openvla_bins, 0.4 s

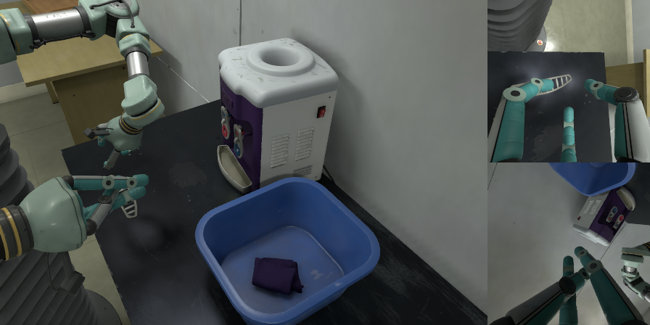R -155 41 549, 71 -24 67, -68 -48 55, 26, tips 0 34 130, 13 12 155, -10 5 154. L -360 -28 1035, -55 43 71, -68 -73 -9, 55, tips 0 36 147, 31 -18 147, -31 -18 146. Camera 833, 0 -76 -66

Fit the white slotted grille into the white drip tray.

128 128 128 128 128 128 47 128 128 128 128 128 128 128 128 128 125 141 141 132 78 100 100 128 128 128 128 128 128 128 128 128
